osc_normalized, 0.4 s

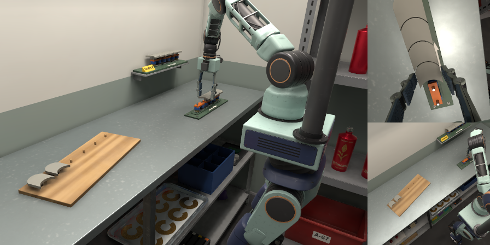R 483 -376 78, 0 1 -100, -100 0 0, 61. Base. Camera -156 963 531, 46 -80 -38, -86 -51 6

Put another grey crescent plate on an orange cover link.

[-0.001, 0.003, 0.004, -0.002, 0.009, 0.005, 0.12, 0.000, 0.000, 0.000]
